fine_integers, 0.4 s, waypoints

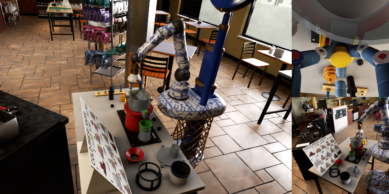R 404 -40 198, 1 1 -100, 94 -34 1, 24, tips 0 -20 144, 17 10 145, -16 11 144. Base. Camera 803 1134 878, -34 -80 -50, -94 34 9
40426,-3973,19777,-25737,-17963,-302,2370,0,-2027,14398,1709,984,14466,-1644,1059,14446,0,0,0

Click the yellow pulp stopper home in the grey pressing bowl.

40282,-3892,19991,-25710,-17948,-144,3853,0,1852,11530,-2752,-1626,9759,2781,-1626,9702,0,-13,-2
